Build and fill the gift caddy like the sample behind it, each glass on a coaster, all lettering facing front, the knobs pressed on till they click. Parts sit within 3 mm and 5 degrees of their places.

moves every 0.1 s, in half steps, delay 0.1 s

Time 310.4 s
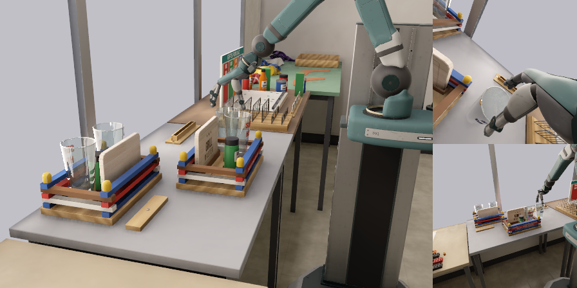C519 R510589613500600500407500538096t515490624i524603625m507603625e599478581

R500520500i500497500
Rt500505500i500498500m500495500
R502502499t500503500i500505499m500495500
R502502499t500503500i500507498m500495500
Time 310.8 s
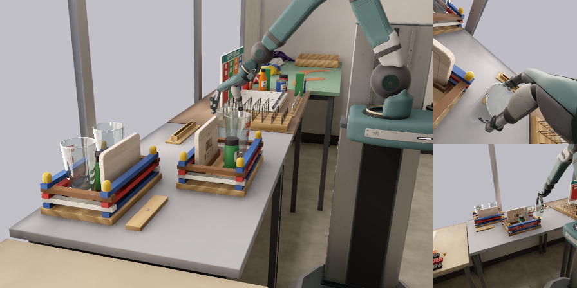C519 R510593613500600500407500538086t515496625i524597627m506598625e597479581

Rt500504500m500495500
Rt500504500m500495500
Rt500499500m500499500
Rt500512501i500495501m500495500
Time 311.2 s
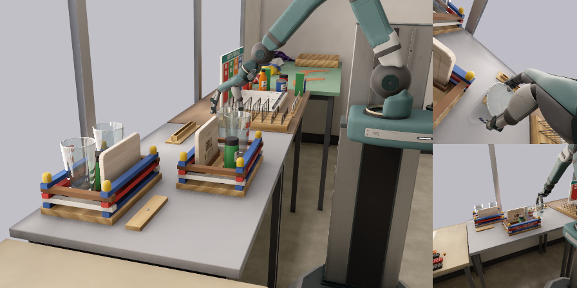C519 R511593613500600500407500538085t515499624i524603625m506593625e597479581

Rt501525501i499488503m500489499
Rt501534498i499485503m500484498
R500496500m500483498
R502474499t501532498m500482498
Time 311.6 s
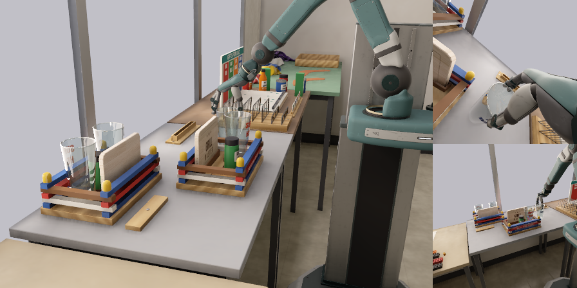C519 R511593613500600500407500538078t515502625i523597627m507593625e597479581

R506448499
R518424495
R529410491
R534406488500500500500
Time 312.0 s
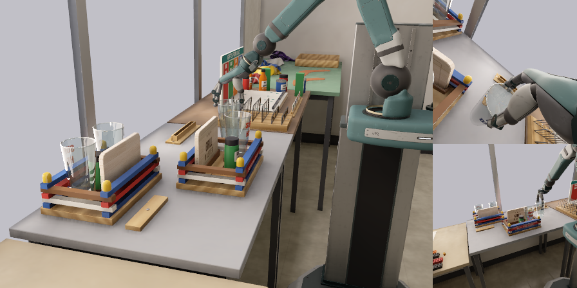C519 R513581612500600500407500538078t515502625i523596627m506592625e609474577

R536406487
R536408487
R536408487
R536410487
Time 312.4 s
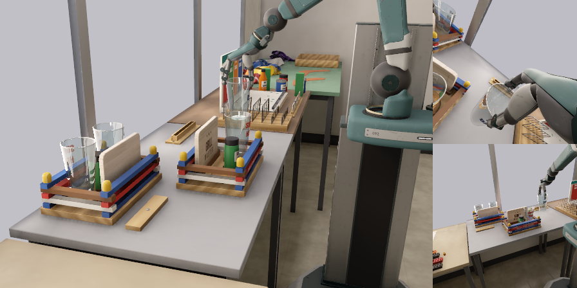C519 R522559608499600500408499538077t515502625i523596627m506592625e625471570

R534414488
R527430492
R519450494
R508472498
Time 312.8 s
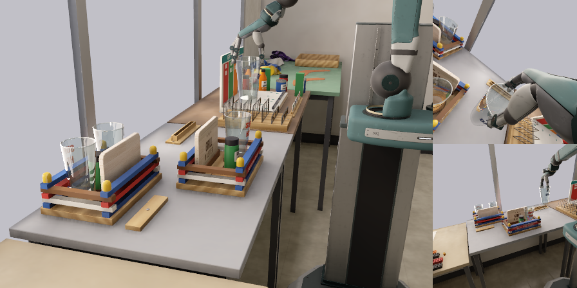C519 R528544606499600500408499538077t515502625i523596627m506592625e636471565

hold
hold
hold
B501500500
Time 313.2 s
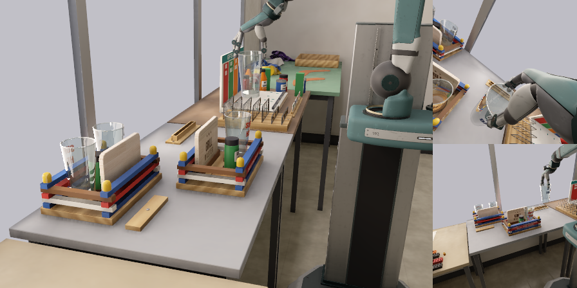C519 R528543606500600500408500538077t515502625i523596627m506592625e636471565

B506500500
R502498499 B516500500
B528500501
R500498496 B540500502
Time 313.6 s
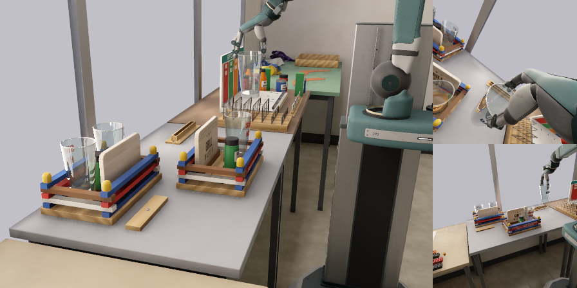C519 R527543602500600500408500538077t515502625i523596627m506592625e634471559

B549500503
B556500503
B561500503
B564500502
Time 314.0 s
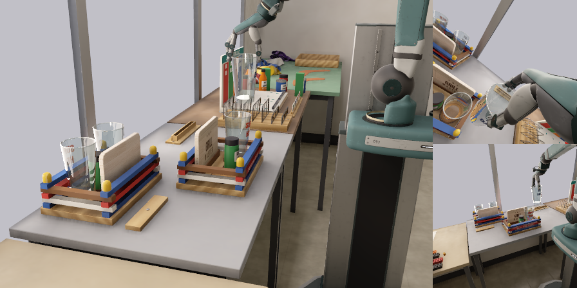C519 R520543580500600500407500538077t515502625i523596627m506592625e627471536

B565500502
B564500502
Ri500492501 B560500502
B553500502
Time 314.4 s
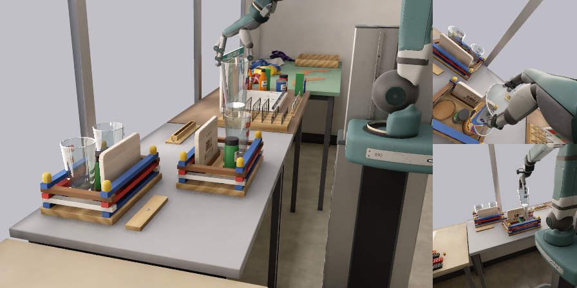C519 R511543553500600500407500537077t515502625i523596627m506592625e618471510

B545500502
B536500501
B525500501
B513500500
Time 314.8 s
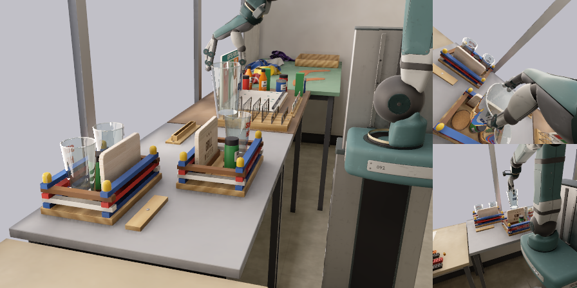C519 R505543534500600501407500537078t515502625i524596627m507592625e614471495

hold
hold
hold
hold
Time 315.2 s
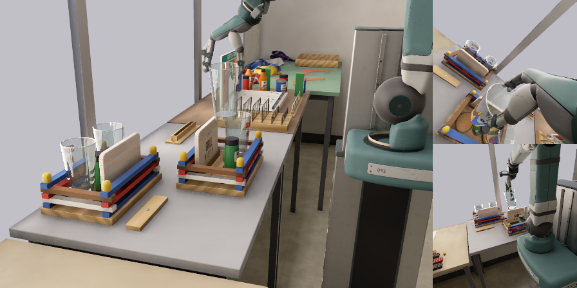C519 R505543533500600500407500537078t515502625i524596627m507592625e613471494

B499500501
B490500504
B477500508
B466500511
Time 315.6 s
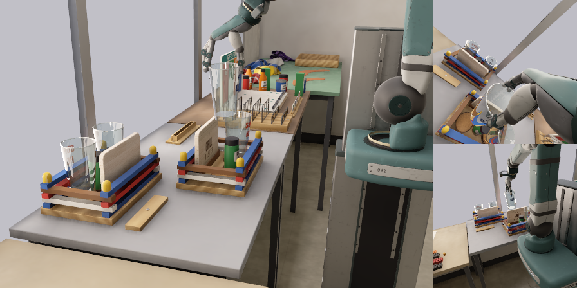C519 R506543535500600501407500536078t515502625i524596627m507592626e615471498

B466500511
B477500508
hold
hold
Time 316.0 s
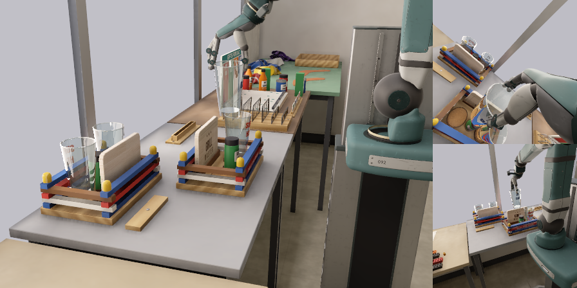C519 R508543544500600500406500533077t515502625i524596627m507592625e618471508

hold
R502498503500500500500
hold
hold
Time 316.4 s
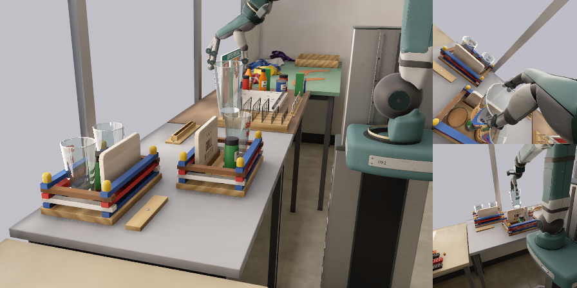C519 R508543543500600500406500533077t515502625i524596627m507592625e618471507

R497522490498502501500
R495546482495504503500
R493566474494504506500
R492574470494504506500
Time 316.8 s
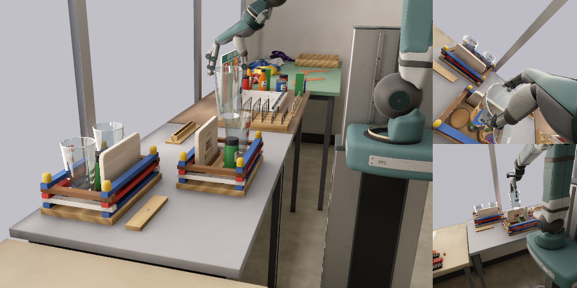C519 R507550540498600498406499535077t515502625i524596627m507592626e616471508

R496568477493504504500
R497552486
R498526492
R501506497
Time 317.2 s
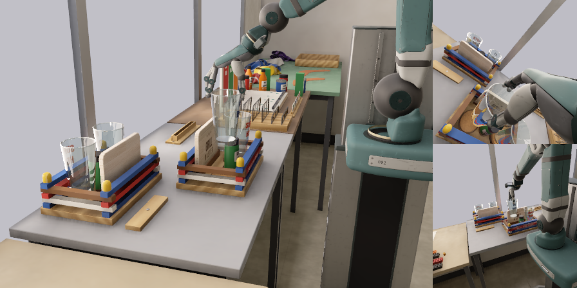C519 R506563536496600494407498537077t515502625i524596627m507592625e611471510

R502498499i499493501
hold
hold
hold
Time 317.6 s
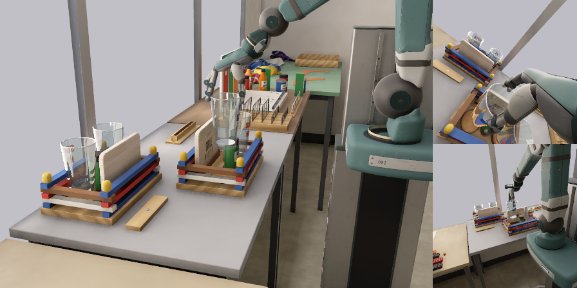C519 R506564536496600494407498537077t515502625i524596627m507592625e612471510

R497518495499500503500
R497542490499498503500
R496562493500498500500
R498570497
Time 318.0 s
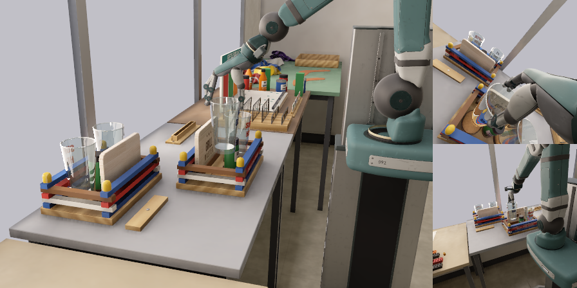C519 R505572534495600494407497536077t515502625i524596627m506592625e607471511

R500566500
R502552499
R502528499
hold
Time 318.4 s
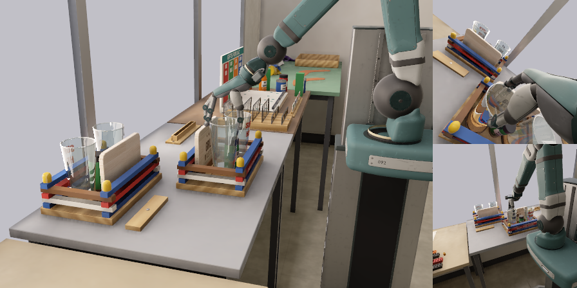C519 R505584534495600494407498536077t515502625i524596627m506592625e599472513

hold
hold
R501500502
R502502503
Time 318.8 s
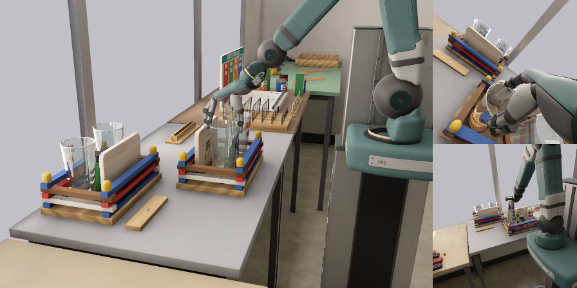C519 R505584534495600494407497536077t515502625i524596627m506592625e598472513

R502506503
R502510503500502500500t501524499i499495501m500487499
R501508502t500508500i500499500m500496500
R501504502t500499500i500501500m500501500
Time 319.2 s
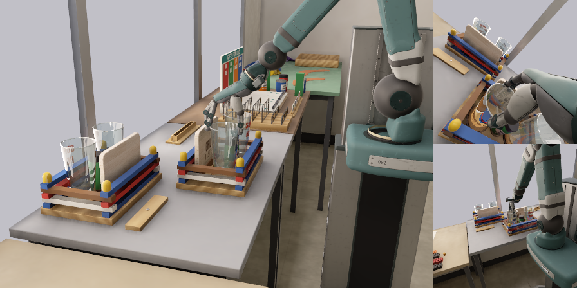C519 R506586535495600494407497537078t515501625i524596627m506593626e597472514

Rt500497501i500502500m500503500
Rt500496501m500505500
Rt500493499i500506498m500511499
Rt500492498i500509497m500508500
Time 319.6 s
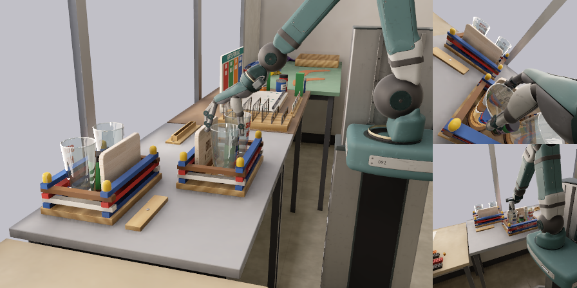C519 R506586535495600494407497537086t515496625i524596627m506597626e597472514

Ri500511496
Rt500497499i500508497
Rt501500500
Rt500501500i500502499
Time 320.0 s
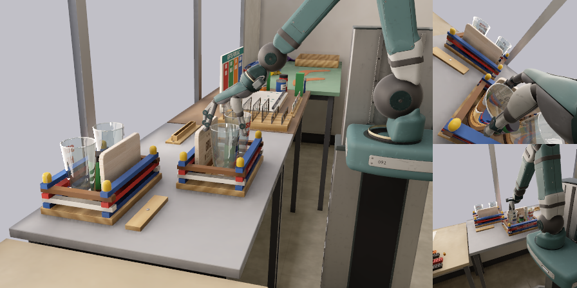C519 R506586535495600494407497537096t515490624i523602626m506604626e597472514

Ri500501500
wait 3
R499500498
hold
hold
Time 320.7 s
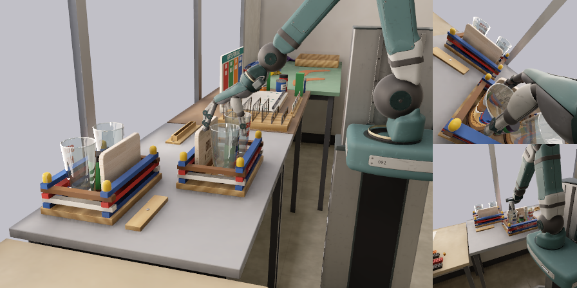C519 R506586535495600494407497537096t515491624i523603625m506604626e597472514

hold
R503500498
R504500500t500508501i500496500m500496500
R504500500
Ri500496500m500496500
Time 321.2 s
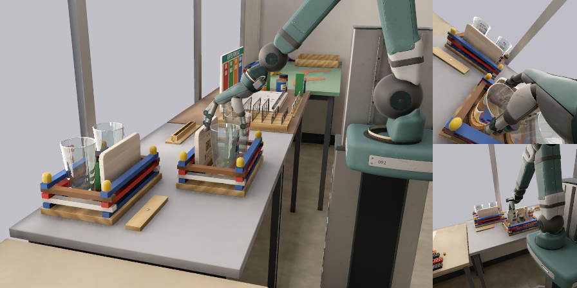C519 R506586535495600494407497537089t515496624i523599626m506601626e597472514

Rt500505500i501496500m500496500
Rt500504500i501495500m500496500
Rt500504500i500496500m500496500
Rt500504500i500496500m500496500
Rt500499500i500501500m500496500
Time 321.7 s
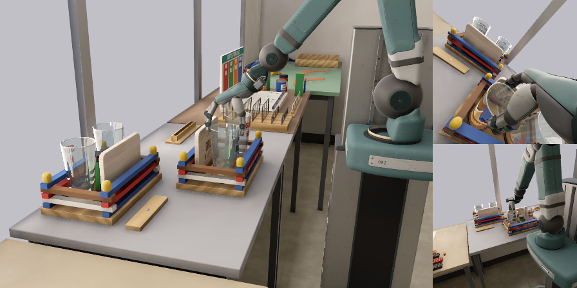C519 R507586535495600494407497537079t515501624i524594626m506595626e597472514

R500500500t500506501i500497501m500498500
Rt501519500i499491501m500492500
Rt501532498i499485501m500486499
Rt502533496i499484500m500484498
Rt502533496i499483500
hold
R500498500500500500500i499484500
R500492500
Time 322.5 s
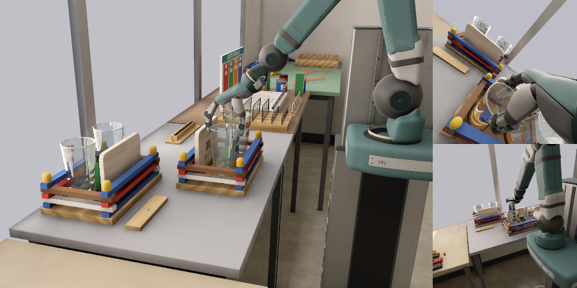C519 R507586535495600494407498537075t515504625i524592626m507594625e597472514

R500488500
R500488500
hold
R498494501
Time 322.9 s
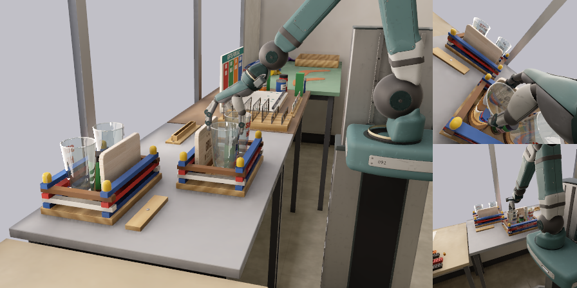C519 R507585535495600494407498537075t515504625i524593626m507594625e599472513

hold
hold
R501500502
R502500503
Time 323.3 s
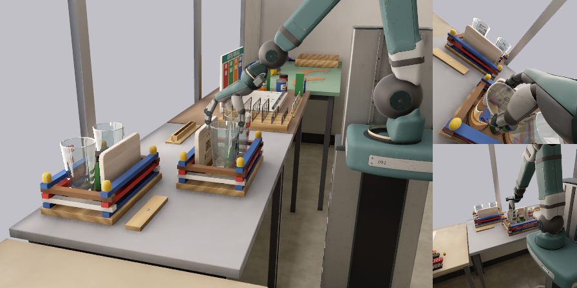C519 R506584535495600494407498537075t515504625i524593626m507595625e599472513

R501504506499502498500
R501508506t501524498i499488500m500488499
R502508503t500508500i500496500m500496500
Rt500499500i500501500m500501500
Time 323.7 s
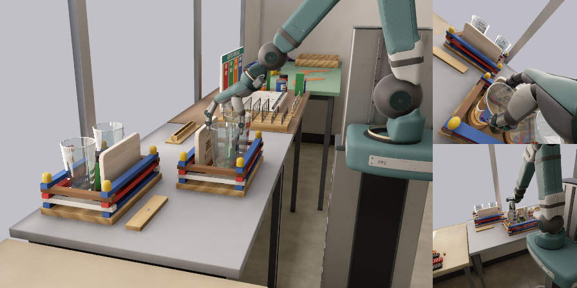C519 R507586536496600494407498538076t515503624i524593625m507595625e597472514

R500500500t500497500i500503500m500503500
Rt500496500i500505500m500505500
Rt500488499i499507500m500512500
Ri500505501m500507500
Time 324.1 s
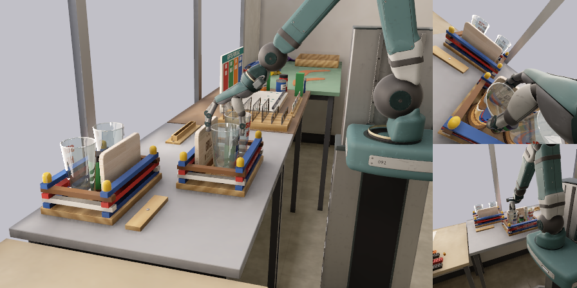C519 R507586536496600494407498538088t515497624i524599625m507601625e597472514

Rt500493499i500503500m500502500
Ri500502500
hold
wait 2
R500476500
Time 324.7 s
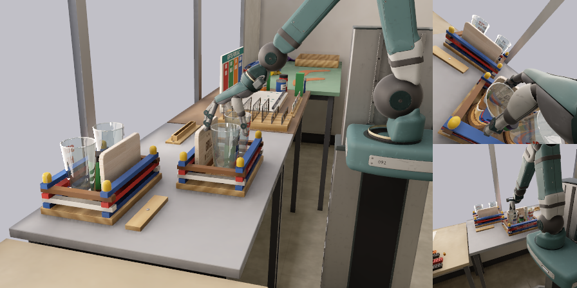C519 R507586536496600494407498538096t515490624i524603625m507603625e597472514

R502452499
R514440497
R524436494
R533430493
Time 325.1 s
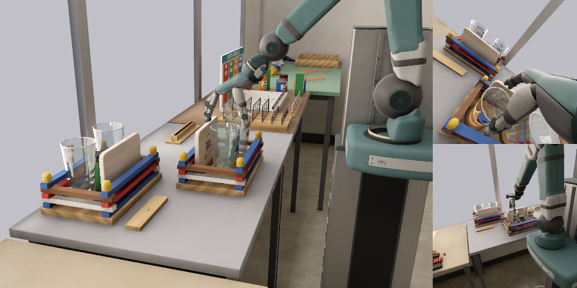C519 R508576535495600494407498538096t515490624i524603625m507603625e608471511

R536430491
R532442491
R524460494
R511480499
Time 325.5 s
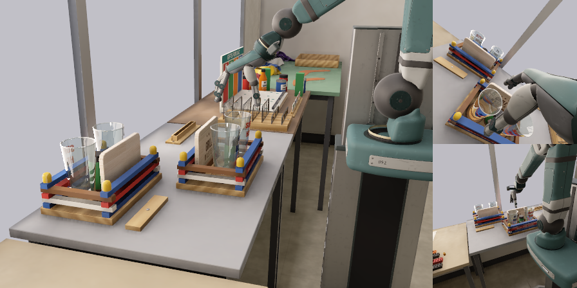C519 R516562534495600494407498538096t515490624i524603625m507603625e623471506

R503494501
hold
hold
hold
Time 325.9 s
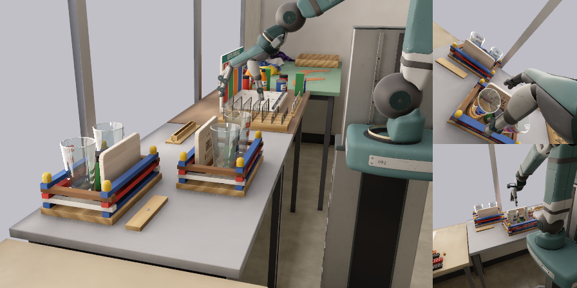C519 R516561534496600494407498538096t515490624i524603625m507603625e623472506

hold
hold
hold
hold
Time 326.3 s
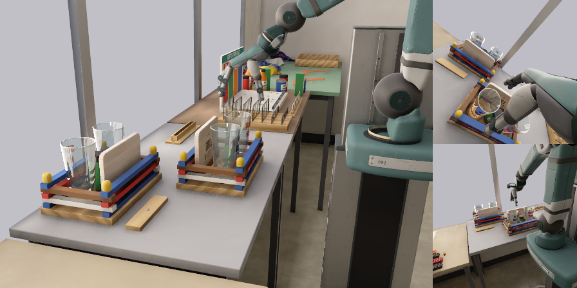C519 R516561533496600494407498538096t515490624i524603625m507603625e623472506

hold
hold
hold
hold
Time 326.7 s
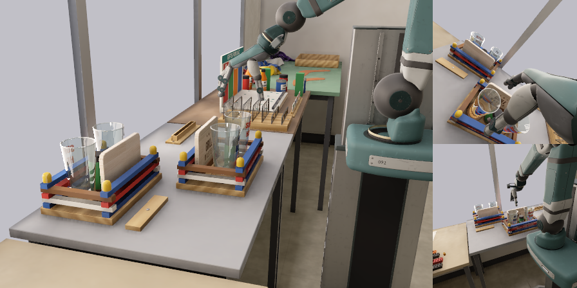C519 R516561533496600494407498538096t515490624i524603625m507603625e623472506

done
